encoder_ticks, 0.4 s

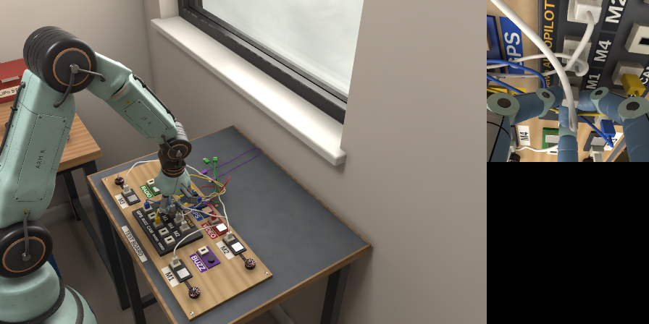R joints 12 15 125 24 33 -169, 368 -34 55, 5 19 -98, -72 68 10, 7, tips 0 -12 145, 8 11 144, -8 5 147. Torso joints 228. Base. Camera -280 -744 934, 64 46 -61, 58 -81 0
2185,2214,3465,2326,2428,127,7,0,-12,145,8,11,144,-8,5,147,228,0,0,2048

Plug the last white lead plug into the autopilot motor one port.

2166,2233,3442,2262,2448,166,0,0,0,139,-2,-3,136,-9,5,147,227,0,0,2048
